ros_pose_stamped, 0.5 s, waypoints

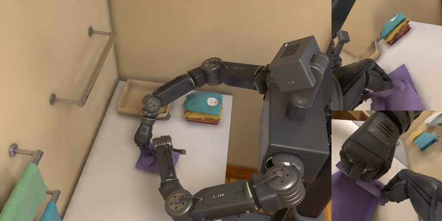R 559 -96 879, 0 0 -100, 17 98 0, 0, tips 12 33 105, 17 43 106, 3 41 106, -11 38 102, -23 39 91. L 467 -90 879, 0 1 -100, -15 99 1, 0, tips 11 -31 106, 16 -42 105, 4 -41 107, -11 -38 102, -23 -40 91. Base. Camera 302 765 2121, 13 -65 -75, -98 -20 0
right_pose: {position: {x: 0.5587, y: -0.0959, z: 0.8793}, orientation: {x: 0.087, y: 0.996, z: 0.002, w: 0.001}}
right_gripper: {position: 0.0000}
right_thumb: {thumb_x: 0.0120, thumb_y: 0.0333, thumb_z: 0.1055}
right_index: {index_x: 0.0166, index_y: 0.0428, index_z: 0.1056}
right_middle: {middle_x: 0.0029, middle_y: 0.0407, middle_z: 0.1058}
right_ring: {ring_x: -0.0107, ring_y: 0.0379, ring_z: 0.1025}
right_little: {little_x: -0.0235, little_y: 0.0395, little_z: 0.0915}
left_pose: {position: {x: 0.4670, y: -0.0903, z: 0.8787}, orientation: {x: -0.073, y: 0.997, z: 0.003, w: 0.002}}
left_gripper: {position: 0.0000}
left_thumb: {thumb_x: 0.0114, thumb_y: -0.0315, thumb_z: 0.1060}
left_index: {index_x: 0.0162, index_y: -0.0423, index_z: 0.1054}
left_middle: {middle_x: 0.0041, middle_y: -0.0412, middle_z: 0.1070}
left_ring: {ring_x: -0.0105, ring_y: -0.0381, ring_z: 0.1023}
left_little: {little_x: -0.0227, little_y: -0.0401, little_z: 0.0913}
base: {forward: 0.0000, left: 0.0000, turn_left: 0.000}

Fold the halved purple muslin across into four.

right_pose: {position: {x: 0.5533, y: -0.1336, z: 0.8433}, orientation: {x: 0.086, y: 0.996, z: -0.003, w: 0.001}}
right_thumb: {thumb_x: 0.0140, thumb_y: 0.0531, thumb_z: 0.0975}
right_index: {index_x: 0.0163, index_y: 0.0324, index_z: 0.1016}
right_middle: {middle_x: 0.0037, middle_y: 0.0356, middle_z: 0.1034}
right_ring: {ring_x: -0.0107, ring_y: 0.0388, ring_z: 0.1017}
right_little: {little_x: -0.0236, little_y: 0.0393, little_z: 0.0914}
left_pose: {position: {x: 0.4622, y: -0.1286, z: 0.8435}, orientation: {x: -0.071, y: 0.997, z: 0.003, w: 0.002}}
left_gripper: {position: 0.0001}
left_thumb: {thumb_x: 0.0140, thumb_y: -0.0522, thumb_z: 0.0980}
left_index: {index_x: 0.0169, index_y: -0.0323, index_z: 0.1016}
left_middle: {middle_x: 0.0039, middle_y: -0.0342, middle_z: 0.1034}
left_ring: {ring_x: -0.0103, ring_y: -0.0377, ring_z: 0.1017}
left_little: {little_x: -0.0228, little_y: -0.0409, little_z: 0.0912}
base: {forward: 0.0003, left: -0.0002, turn_left: 0.000}
